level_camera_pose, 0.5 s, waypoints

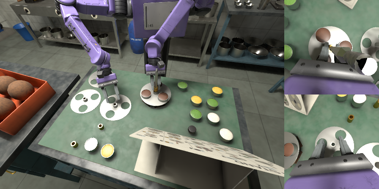R -174 532 409, 21 77 -61, -95 0 -32, 46. L 49 529 476, 3 87 -50, -100 0 -7, 22. Camera 613, -4 78 63, 100 5 0
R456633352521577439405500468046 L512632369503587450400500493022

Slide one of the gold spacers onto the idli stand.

L512634369503587450400500493044
